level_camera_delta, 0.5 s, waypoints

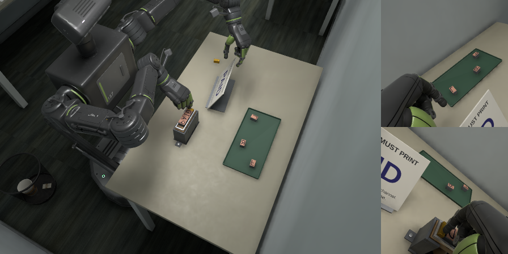R -62 959 694, 3 100 -1, 90 -3 -44, 32, tips 15 14 124, 14 79 126, 6 44 74, -10 40 66, -22 39 59. L 141 865 837, -24 94 -23, -70 0 71, 29, tips 15 -16 124, 15 -78 126, 6 -43 74, -10 -40 66, -22 -39 60. Base. Camera 1079, -2 85 52, 100 3 0

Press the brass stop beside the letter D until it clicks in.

R475475503501500505501t500500500i501501500m500499500r500500500l500500500 L503501499500500500499t500500500i500500500m500500499r500500500l500500500 B500500500
